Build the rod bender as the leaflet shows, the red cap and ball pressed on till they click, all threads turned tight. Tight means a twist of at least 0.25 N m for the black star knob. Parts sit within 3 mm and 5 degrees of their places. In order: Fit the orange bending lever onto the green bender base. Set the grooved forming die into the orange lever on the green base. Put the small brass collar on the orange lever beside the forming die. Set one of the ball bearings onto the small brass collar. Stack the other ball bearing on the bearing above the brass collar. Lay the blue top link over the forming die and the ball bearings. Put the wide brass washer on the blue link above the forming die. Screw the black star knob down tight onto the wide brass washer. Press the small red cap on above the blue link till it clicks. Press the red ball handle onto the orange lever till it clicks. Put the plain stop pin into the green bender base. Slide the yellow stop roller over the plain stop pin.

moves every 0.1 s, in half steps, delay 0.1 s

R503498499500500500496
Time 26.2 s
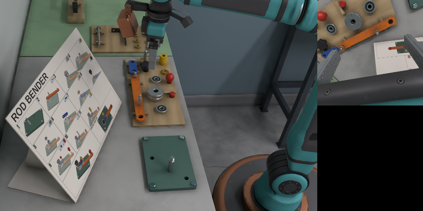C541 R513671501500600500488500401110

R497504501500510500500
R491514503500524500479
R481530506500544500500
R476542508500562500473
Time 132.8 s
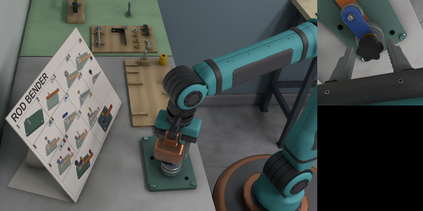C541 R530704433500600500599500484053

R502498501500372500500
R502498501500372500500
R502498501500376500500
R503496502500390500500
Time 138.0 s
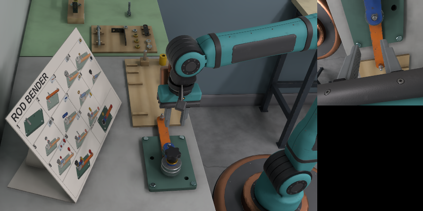C541 R531698460500600499402500481030

R507522653
R507522653
R506522652
R507522650
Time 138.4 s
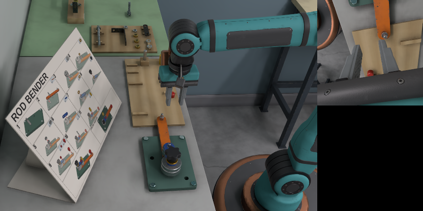C541 R532702487500600498402500481030

R506524644
R506530623
R503534594
R503530556
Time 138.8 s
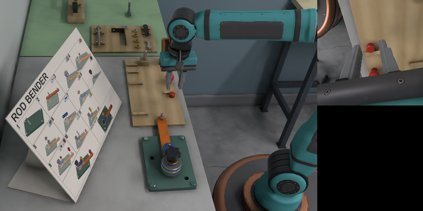C541 R532708511500600498402500481030

R502520528
R502510508
hold
hold
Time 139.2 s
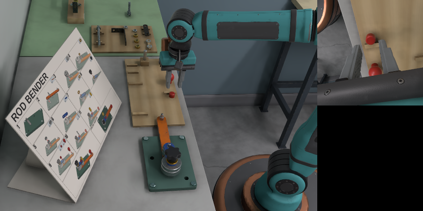C541 R533711517500600499402500481030

hold
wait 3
R502498497
hold
hold
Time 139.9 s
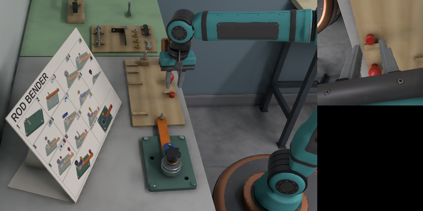C541 R532711516500600500402500481030

hold
R502512501
R502528501
R502544501
R502548501
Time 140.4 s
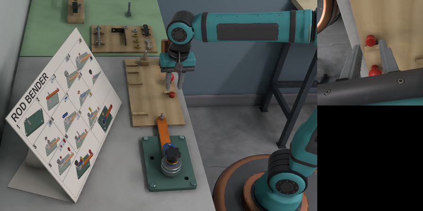C541 R533714516500600500402500481030

R503538499
R503524499
hold
hold
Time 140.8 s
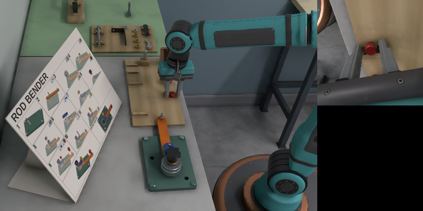C541 R533721517500600499402500481030

hold
R500498500500500500478
hold
hold
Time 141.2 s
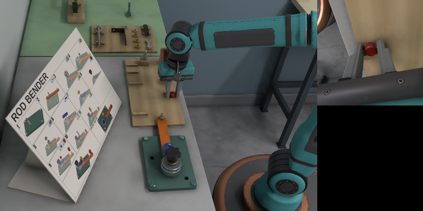C541 R532721517500600500402500481019

R503498499
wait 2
R501480498
R502462494
R499444466
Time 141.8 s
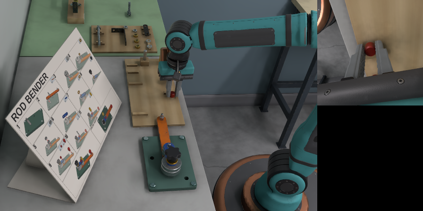C541 R532720517500600499402500481019

R498440428500502500500
R495448390
R494458367500504500500
R493468355
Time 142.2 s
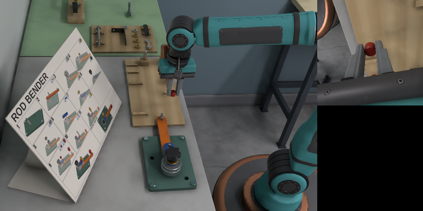C541 R532710503500600500402500482019

R493472350
R492472349497504501500
R493474350
R492476352497504501500
